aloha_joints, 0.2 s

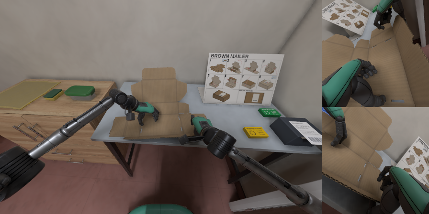R joints 16 48 -36 134 0 -72 57, 457 -159 20, 27 0 -96, 96 0 27, 30, tips 16 16 107, 16 78 108, 6 44 74, -10 40 66, -22 39 60. L joints 53 37 -50 98 68 -66 -21, 519 63 17, 1 0 -100, -43 90 -1, 61, tips 16 -9 124, 21 -84 125, 4 -85 125, -12 -86 122, -27 -86 110. Torso joints 214. Base. Head 0 34. Camera 155 -2 468, 73 0 -69, 0 -100 0
[0.926, 0.645, -0.880, 1.713, 1.193, -1.144, -0.371, 0.63, 0.016, -0.009, 0.124, 0.021, -0.084, 0.125, 0.004, -0.085, 0.125, -0.012, -0.086, 0.122, -0.027, -0.086, 0.110, 0.280, 0.841, -0.624, 2.347, 0.004, -1.265, 0.995, 0.31, 0.016, 0.016, 0.107, 0.016, 0.078, 0.108, 0.006, 0.044, 0.074, -0.010, 0.040, 0.066, -0.022, 0.039, 0.060, 0.214, 0.000, 0.000, 0.000, -0.002, 0.601]

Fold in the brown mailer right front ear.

[0.909, 0.644, -0.887, 1.692, 1.199, -1.130, -0.399, 0.63, 0.011, -0.009, 0.124, 0.021, -0.085, 0.125, 0.005, -0.084, 0.126, -0.012, -0.085, 0.122, -0.028, -0.088, 0.109, 0.403, 0.759, -0.631, 2.287, 0.062, -1.320, 0.926, 0.35, 0.015, 0.012, 0.111, 0.015, 0.081, 0.112, 0.006, 0.044, 0.075, -0.010, 0.040, 0.067, -0.021, 0.039, 0.060, 0.214, 0.000, 0.000, 0.000, -0.002, 0.601]
